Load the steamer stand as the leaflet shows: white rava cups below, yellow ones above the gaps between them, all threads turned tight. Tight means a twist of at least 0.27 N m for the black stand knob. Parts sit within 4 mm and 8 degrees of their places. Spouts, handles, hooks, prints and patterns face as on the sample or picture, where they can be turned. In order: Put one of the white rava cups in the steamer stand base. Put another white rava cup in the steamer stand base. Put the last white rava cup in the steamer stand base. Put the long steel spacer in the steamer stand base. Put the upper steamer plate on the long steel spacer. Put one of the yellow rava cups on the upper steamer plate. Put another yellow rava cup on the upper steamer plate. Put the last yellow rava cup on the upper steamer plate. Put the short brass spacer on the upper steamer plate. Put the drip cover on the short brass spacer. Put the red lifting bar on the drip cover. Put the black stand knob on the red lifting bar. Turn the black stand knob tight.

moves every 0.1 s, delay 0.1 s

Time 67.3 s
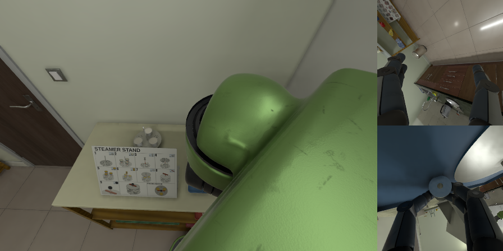C549 R525728393438569462530476408009t500487645i512515647m488512647e535650325 L321677165442581498566546441126t500575645i512426647m488426647e423652184 E440549

R501483499
R502477497503497499500
R503477495507493497500
R504482494511488496500
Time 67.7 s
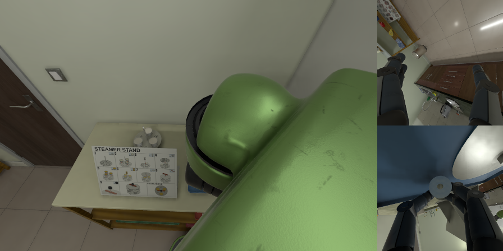C549 R525724393438569462530477408009t500487645i512515647m488512647e534651323 L321677165442581498566546441126t500575645i512426647m488426647e423652184 E440549

R505490493514485495500
R506496494516483494500
R507499494517482494500
R507500496518482493500
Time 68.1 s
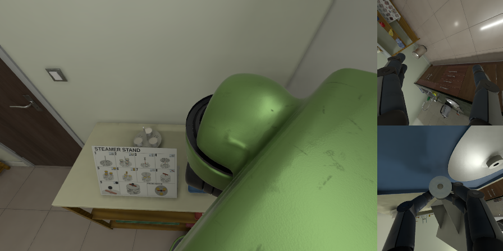C549 R527720391449578465544489411009t500487645i512515647m488512647e531654317 L321677165442581498566546441126t500575645i512426647m488426647e423652184 E440549

R506501497518482494500
R506501498518482494500
R506501499518482494500
R505500499518483494500
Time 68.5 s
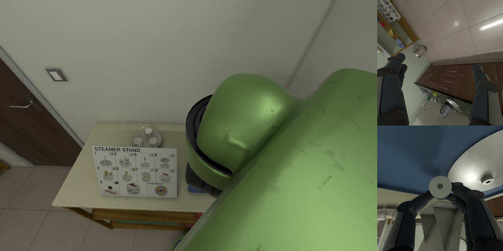C549 R529721391461588472561502420009t500487645i512515647m488512647e530656313 L321677165442581498566546441126t500575645i512426647m488426647e423652184 E440549

R505500500518483493500
R504498501519483493500
R504498501519482493500
R503496502519482494500
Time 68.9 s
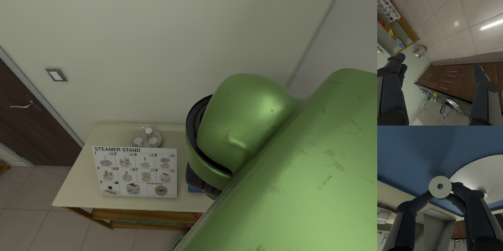C549 R530721391471594482573510432009t500487645i512515647m488512647e528657310 L321677165442581498566546441126t500575645i512426647m488426647e423652184 E440549

R503496502518482494500
R502494503518483494500
R501494504518483494500
R500493504518483494500
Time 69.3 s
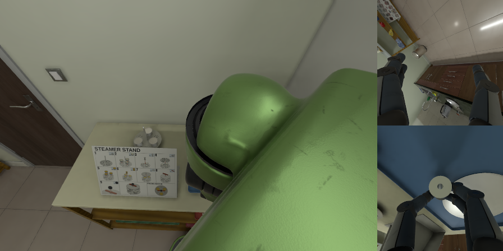C549 R531720393480598499587517453009t500487645i512515647m488512647e526658305 L321677165442581498566546441126t500575645i512426647m488426647e423652184 E440549

R499491505519483493500
R499490504519483493500
R498489504519483493500
R497488504519483494500
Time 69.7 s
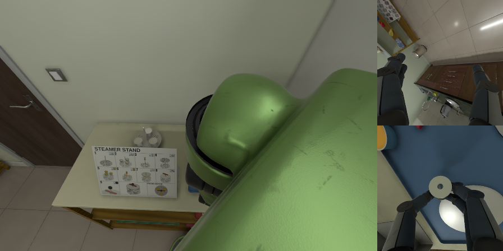C549 R531718395486598516595518474009t500487645i512515647m488512647e524659300 L321677165442581498566546441126t500575645i512426647m488426647e423652184 E440549

R496487504519483494500
R495486504519483494500t500512495i500486495
R494486504519483494500
R493485504519483494500
